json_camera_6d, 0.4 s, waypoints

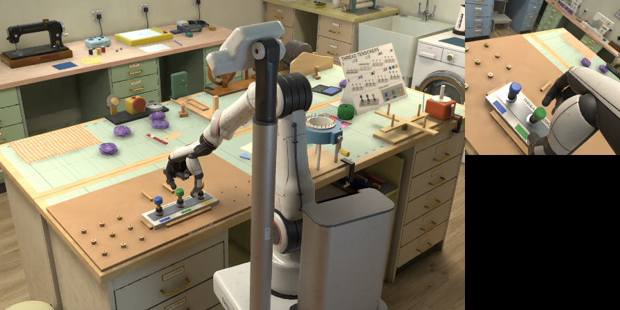R -167 117 1848, -7 93 36, -84 -25 49, 40, tips 21 24 172, 21 108 170, 9 62 105, -14 57 94, -30 55 84. Base. Camera 1042, 0 -89 -45
{"arm": {"position": [-0.167, 0.117, 1.848], "rotation": [-0.542, 0.268, -0.796, -0.838, -0.246, 0.488], "gripper": 0.040, "thumb": [0.021, 0.024, 0.172], "index": [0.021, 0.108, 0.170], "middle": [0.009, 0.062, 0.105], "ring": [-0.014, 0.057, 0.094], "little": [-0.030, 0.055, 0.084]}, "base": [0.000, 0.000, 0.000]}

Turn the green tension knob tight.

{"arm": {"position": [-0.172, 0.123, 1.854], "rotation": [-0.302, 0.315, -0.900, -0.952, -0.140, 0.271], "gripper": 0.036, "thumb": [0.022, 0.025, 0.168], "index": [0.023, 0.101, 0.157], "middle": [0.009, 0.062, 0.106], "ring": [-0.014, 0.057, 0.094], "little": [-0.030, 0.055, 0.084]}, "base": [0.000, 0.000, 0.000]}
